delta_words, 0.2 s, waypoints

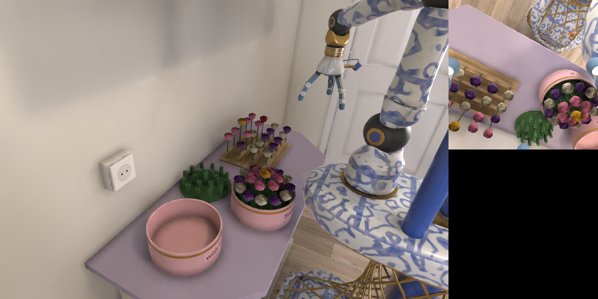R 369 355 967, 0 100 0, -51 0 -86, 142, tips 0 -82 147, 71 41 147, -71 41 147. Base. Camera 725, 2 52 86, 100 -3 0

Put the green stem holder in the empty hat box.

R left 31 down 4 near 45 B500500500
